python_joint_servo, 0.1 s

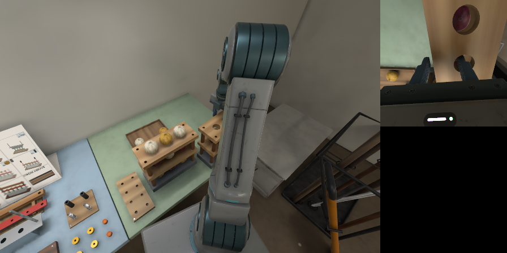R joints 34 22 2 108 -1 50 40, 456 -249 228, 0 0 -100, -95 -32 0, 52. Torso joints 560. Base. Camera -4 117 771, 62 -28 -73, -41 -91 0
arm.servo_j([0.589, 0.381, 0.034, 1.893, -0.015, 0.867, 0.696])
arm.gripper.move(0.052)
torso.move(0.560)
base.move(0.000, 0.000, 0.000)

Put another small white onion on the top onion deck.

arm.servo_j([0.587, 0.353, 0.033, 1.875, -0.013, 0.912, 0.695])
